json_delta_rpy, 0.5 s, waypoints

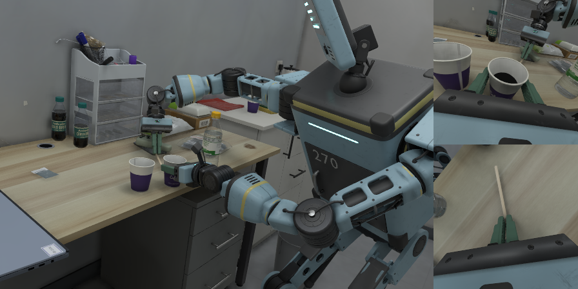R 374 -602 31, 13 49 -86, 96 -27 -1, 5. L 426 -379 63, 16 -97 -18, -99 -16 0, 64. Camera 1060 691 547, -57 -77 -30, -82 55 14

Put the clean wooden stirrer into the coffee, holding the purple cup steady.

{"right": {"position": {"x": 0.8, "y": 19.0, "z": 80.7}, "rotation": {"roll": 4.2, "pitch": 16.0, "yaw": -20.8}, "grip": 0.00}, "left": {"position": {"x": -0.2, "y": 0.4, "z": -0.1}, "grip": 0.57}}
